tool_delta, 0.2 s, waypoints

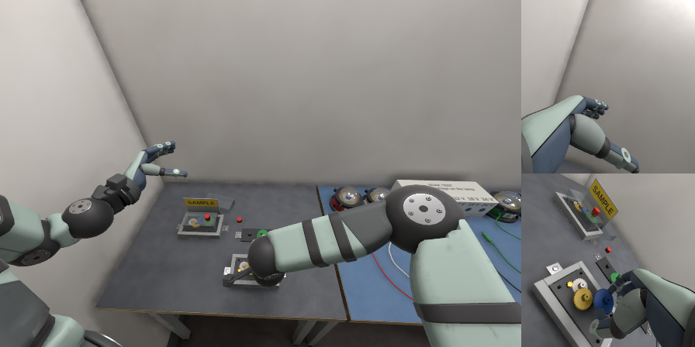R -8 574 258, -1 100 -4, -9 4 100, 18, tips 14 17 91, 14 58 92, 5 38 54, -8 36 48. L -205 292 385, 81 22 55, 49 26 -83, 81, tips 13 10 103, 18 -89 104, 3 -89 105, -11 -90 102. Base. Camera 629, 0 66 75, 100 0 0

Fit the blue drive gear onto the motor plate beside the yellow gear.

R501500511506502500486t500503498i501495499m500500500r500499501 L500500501500500500500 B500500500
